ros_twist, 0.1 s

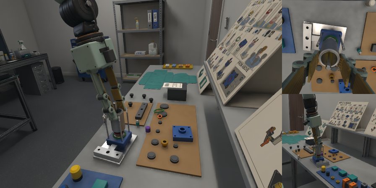R 646 146 959, 22 -11 -97, 45 89 0, 51. Camera 707 -368 1248, 6 91 -42, 99 -9 -5

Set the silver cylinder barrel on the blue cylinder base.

twist: {linear: {x: 0.008, y: 0.005, z: -0.016}, angular: {x: 0.00, y: 0.00, z: 0.00}}
gripper: {position: 0.041}
